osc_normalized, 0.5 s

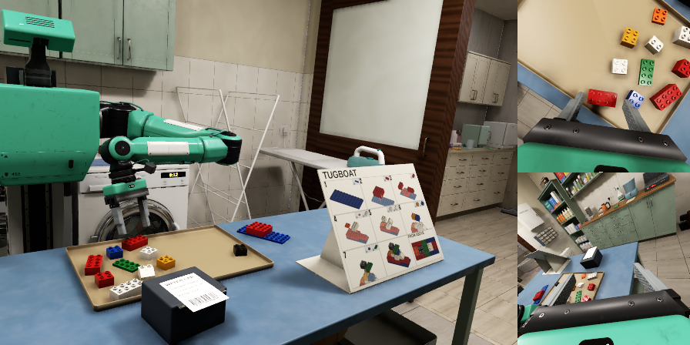R 569 -210 227, 83 48 -27, 39 -86 -33, 110. L 487 156 62, 30 13 -94, 40 -92 0, 74. Base. Camera 1438 -189 431, -77 61 -20, 61 79 8

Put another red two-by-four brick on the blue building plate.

[0.001, -0.002, -0.001, 0.000, 0.000, 0.000, -1.00, 0.001, 0.011, -0.172, 0.000, 0.000, 0.000, -0.34, 0.000, 0.000, 0.000]
